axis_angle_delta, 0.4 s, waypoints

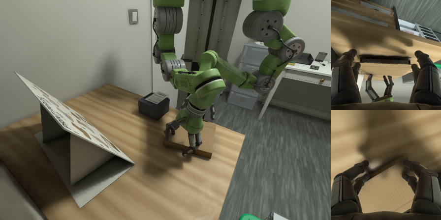R 457 -60 42, 2 -25 -97, -57 -80 19, 75, tips 18 -46 147, 18 46 147, -18 48 146, -18 -50 147. L 257 -5 48, 51 -6 -86, 10 99 -1, 126, tips 19 74 146, 18 -74 146, -18 -72 147, -18 74 147. Base. Camera 872 -39 468, -81 -16 -56, -21 98 3

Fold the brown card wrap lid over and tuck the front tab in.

right position: 0.0 -0.1 -0.3; rotation: 0.94 -0.32 0.12 1.9; gripper: 7.5; thumb: 0.0 0.0 0.0; index: 0.0 0.0 0.0; middle: 0.0 -0.4 0.1; ring: 0.0 0.6 -0.1
left position: 3.6 -0.3 2.7; rotation: -0.09 -1.00 0.03 11.0; thumb: 0.0 0.0 0.0; index: 0.0 0.0 0.0; middle: 0.0 -0.2 -0.1; ring: 0.0 0.0 0.0
base: 0.0 0.0 0.0
